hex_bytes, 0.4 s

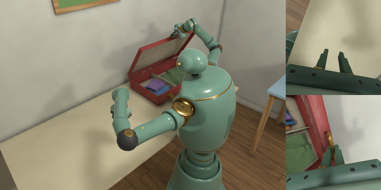R 208 592 1636, -54 58 62, -38 -82 44, 10. L -160 847 925, -9 99 5, -86 -10 50, 30. Base. Camera 1037, -2 57 82, 100 4 0

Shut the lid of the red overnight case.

7FE67D76D86A8007FAEEB800800800800800800B96800800800
